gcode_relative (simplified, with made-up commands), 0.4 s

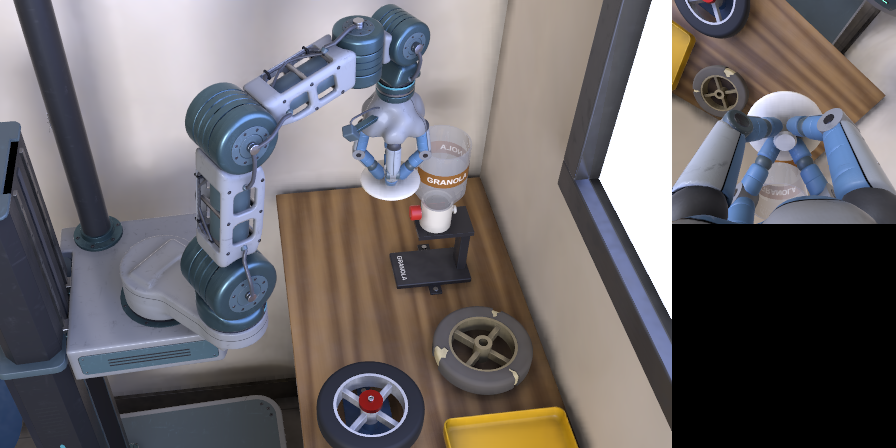R 458 30 1138, 1 0 -100, 18 98 0, 16, tips 0 -16 157, 18 0 157, 0 19 157, -18 0 157. Base. Camera 190 -999 2074, 12 70 -71, 99 -17 0

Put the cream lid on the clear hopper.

G91 G1 X55.3 Y32.4 Z57.0 A-0.2 B0.1 C4.1 S1.3
